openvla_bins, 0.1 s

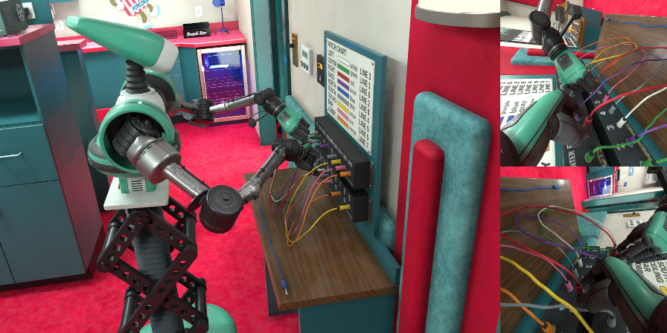R 224 18 1500, 74 56 37, -15 -40 90, 2, tips 16 35 124, 16 59 126, 6 45 64, -10 43 57, -22 42 51. L 201 -89 1577, 74 57 36, -14 -40 91, 2, tips 16 -35 124, 16 -59 126, 7 -45 63, -10 -43 57, -22 -42 51. Base. Camera 1638, -8 -91 -41

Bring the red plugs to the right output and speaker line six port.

128 135 129 128 128 128 1 128 128 128 128 128 128 128 128 128 128 128 128 128 128 128 128 128 128 128 128 128 1 128 128 128 128 128 128 128 128 128 128 128 128 128 128 128 128 128 128
